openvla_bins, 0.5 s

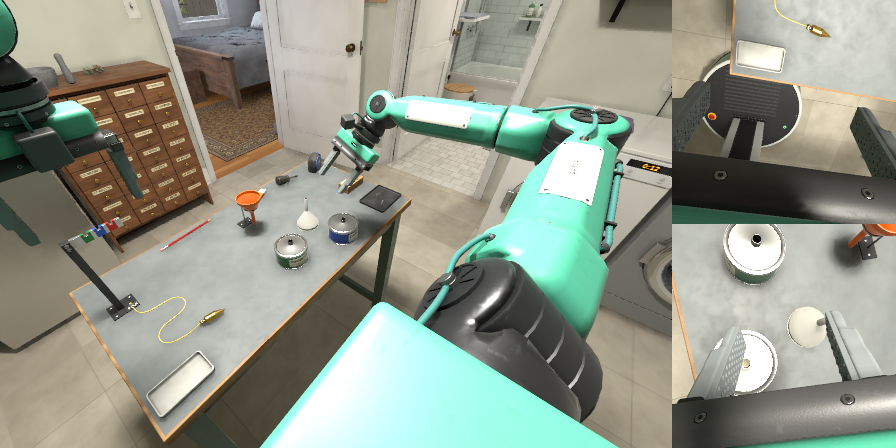R -8 -115 739, -59 72 37, -67 -69 27, 63. L -326 -19 371, 0 76 66, 63 -51 59, 110. Camera 597, 0 -75 -66

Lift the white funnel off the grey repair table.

122 129 153 100 168 182 127 128 128 128 128 128 128 255
